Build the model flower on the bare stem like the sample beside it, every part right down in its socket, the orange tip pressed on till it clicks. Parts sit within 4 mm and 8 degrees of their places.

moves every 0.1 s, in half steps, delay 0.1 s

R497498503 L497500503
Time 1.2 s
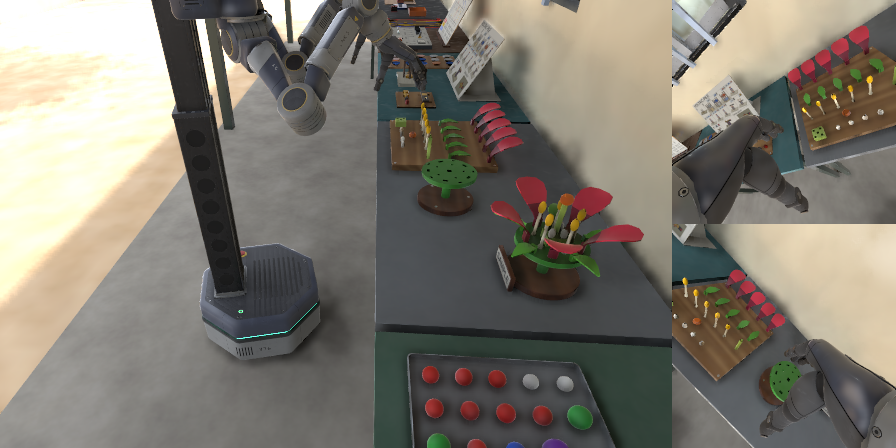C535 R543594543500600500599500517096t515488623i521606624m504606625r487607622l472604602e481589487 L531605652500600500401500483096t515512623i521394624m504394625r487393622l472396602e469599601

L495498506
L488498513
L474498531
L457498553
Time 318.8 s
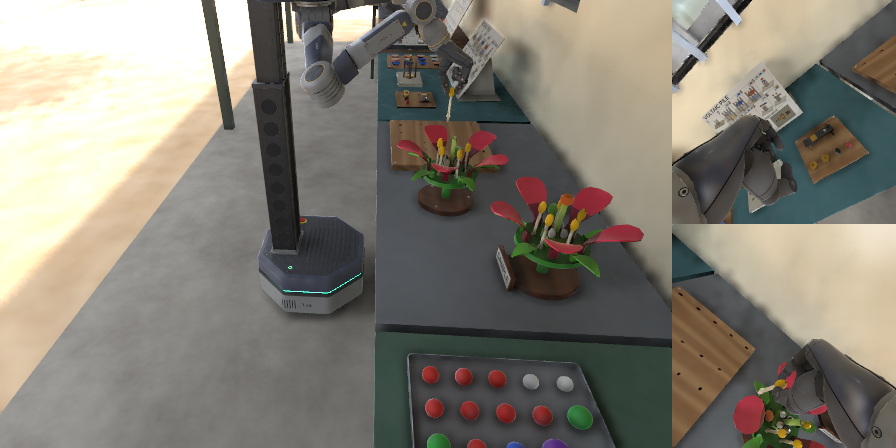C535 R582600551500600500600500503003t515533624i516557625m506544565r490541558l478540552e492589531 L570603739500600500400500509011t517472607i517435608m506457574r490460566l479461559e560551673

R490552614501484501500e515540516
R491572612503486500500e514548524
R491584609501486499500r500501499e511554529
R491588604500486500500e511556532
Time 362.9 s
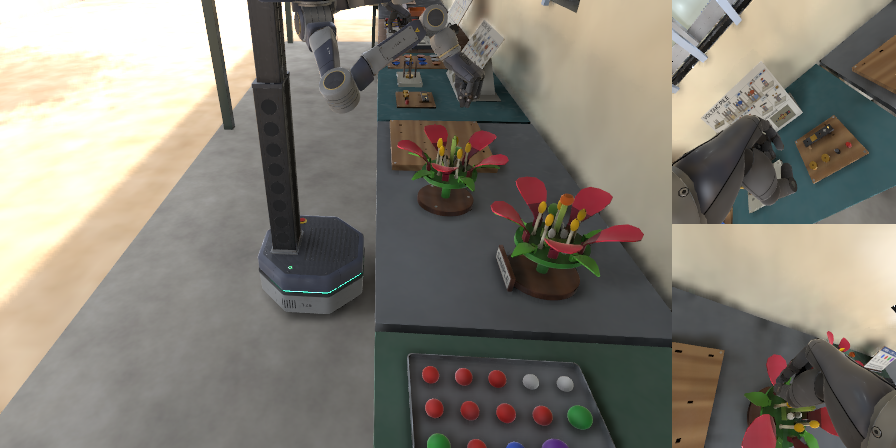C535 R592608544502600499585498448000t515539625i517551625m506543569r490541561l479540555e503594535 L570603739500600500400500509011t517472607i517435608m506457574r490460566l479461559e560551673

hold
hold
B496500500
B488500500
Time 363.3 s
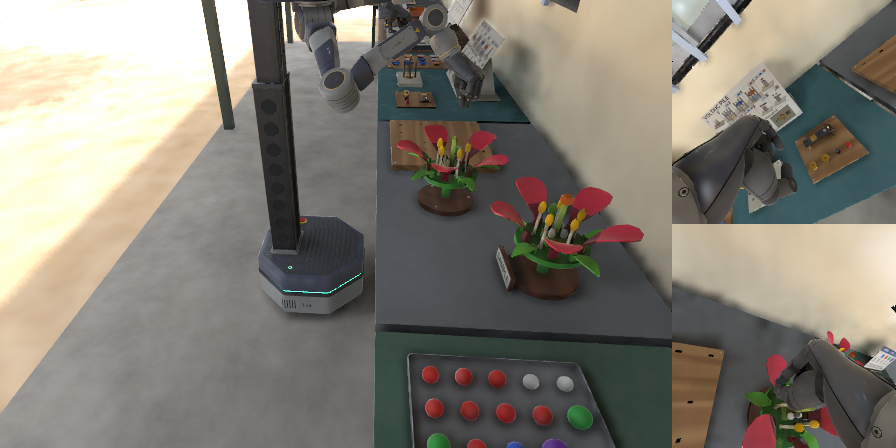C535 R592608544502600499585498448000t515538624i518549625m506543569r490541561l479540555e503594535 L570603739500600500400500509011t517472607i517435608m506457574r490460566l479461559e560551673

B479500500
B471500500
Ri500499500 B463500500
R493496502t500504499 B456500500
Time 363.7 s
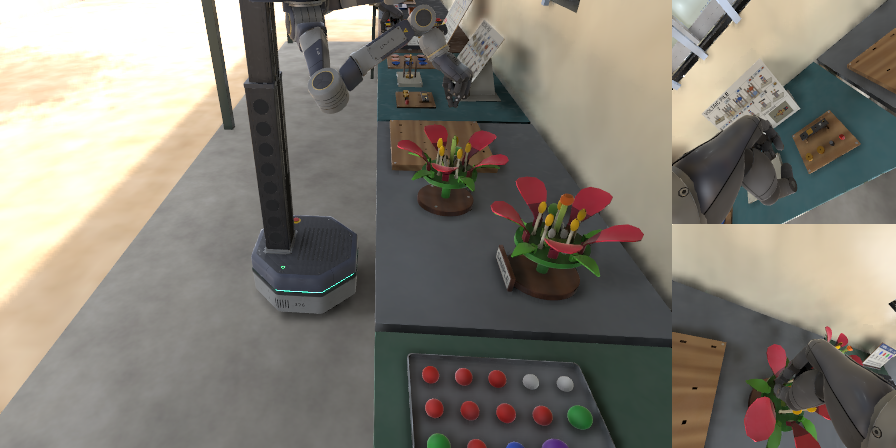C535 R582608545502600499585498448000t515538624i518549625m506543569r490541561l479540555e494595536 L560603740499600500400500509011t517472607i517435608m506457574r490460566l479461559e552550674

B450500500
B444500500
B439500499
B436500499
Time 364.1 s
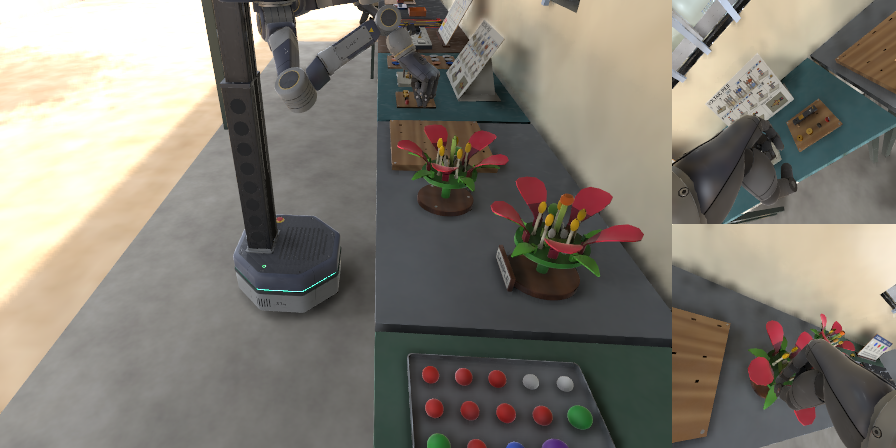C535 R559608547502600500585498448000t515539624i517551625m506543569r490541561l479540555e473595538 L537603742499600500400500509011t517472607i517435608m506457574r490460566l479461559e530550676

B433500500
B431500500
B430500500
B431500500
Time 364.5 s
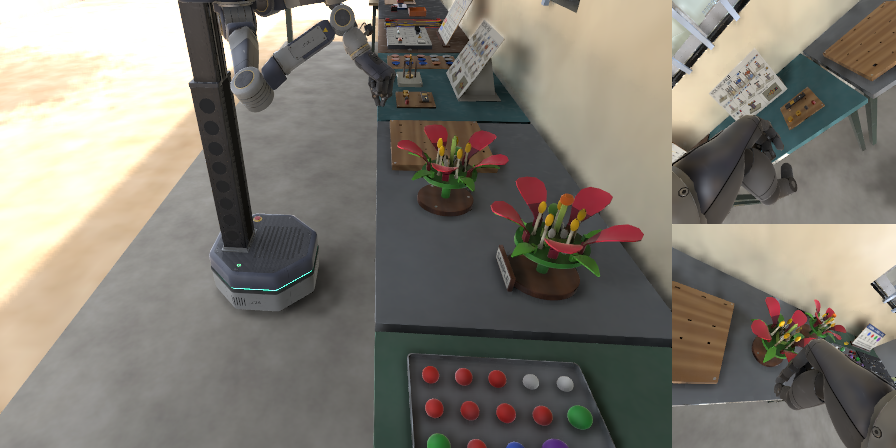C535 R529608550502600500585498447000t515539624i517551625m506543569r490541561l479540555e444595540 L507603745500600500400500509011t517472607i517435608m506457574r490460566l479461559e501550678

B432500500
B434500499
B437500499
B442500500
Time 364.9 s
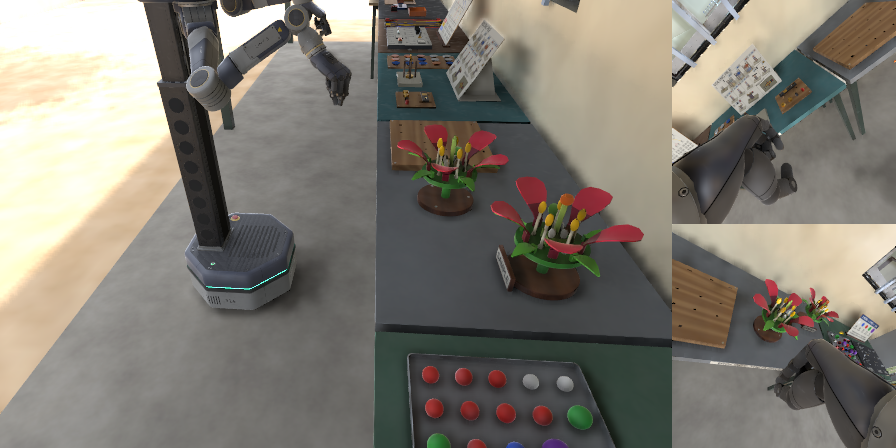C535 R496608552502600499585498447000t515539624i517551625m506543569r490541561l479540555e407594544 L474603748500600500400500509011t517472607i517435608m506457574r490460566l479461559e465551681

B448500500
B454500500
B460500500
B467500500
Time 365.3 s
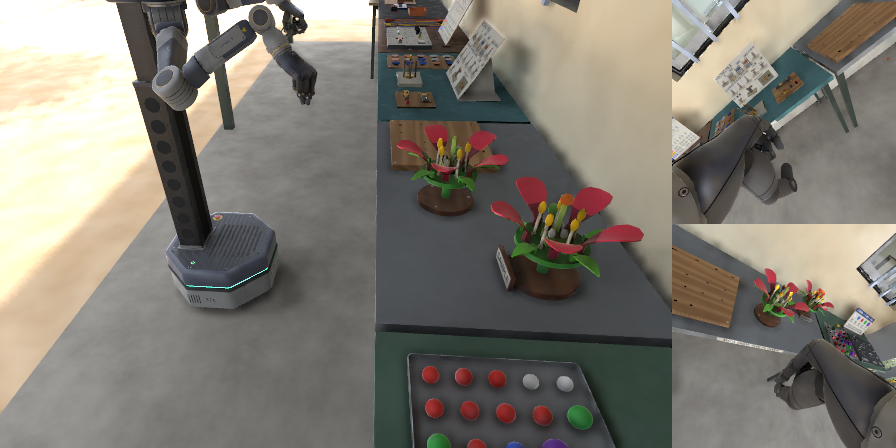C535 R477607554502600499585498447000t515539624i517551625m506543569r490541561l479540555e391594545 L455603749500600500400500509011t517472607i517435608m506457574r490460566l479461559e448551683

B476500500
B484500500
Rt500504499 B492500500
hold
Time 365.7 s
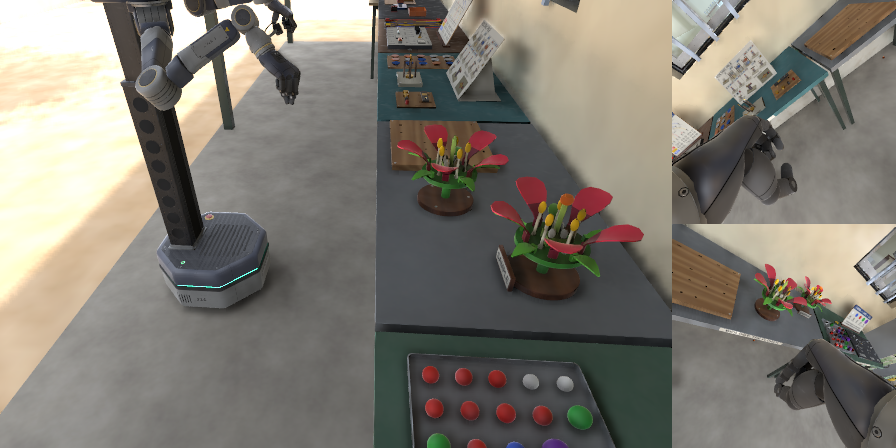C535 R467607555502600499585498447000t515539624i517551625m506543569r490541561l479540555e379594546 L445603750500600500400500509011t517472607i517435608m506457574r490460566l479461559e436551684

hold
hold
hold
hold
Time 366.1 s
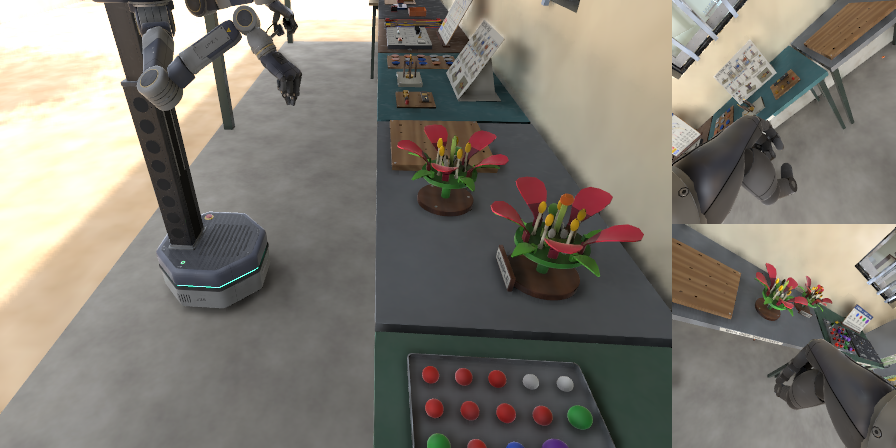C535 R468608555502600499585498447000t515539624i517551626m506543569r490541561l479540555e379594546 L447603750499600500400499509011t517472607i517435608m506457574r490460566l479461559e436551684

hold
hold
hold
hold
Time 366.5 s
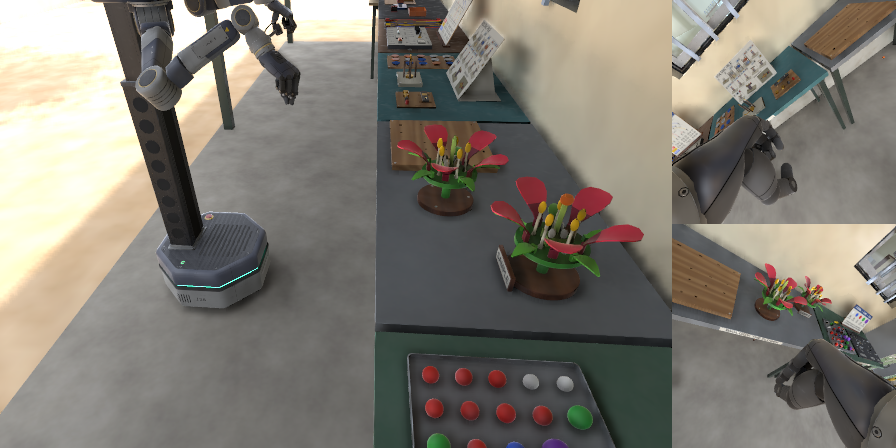C535 R467608555502600500585498447000t515539624i517551626m506543569r490541561l479540555e379594546 L446603750500600500400500509011t517472607i517435608m506457574r490460566l479461559e436551684

R497500503 L497502503
R496504502e501506501 L496506502e500508500
R496512502e503514500 L496512502e499516499
R499518501e503520500 L499520501e499522499
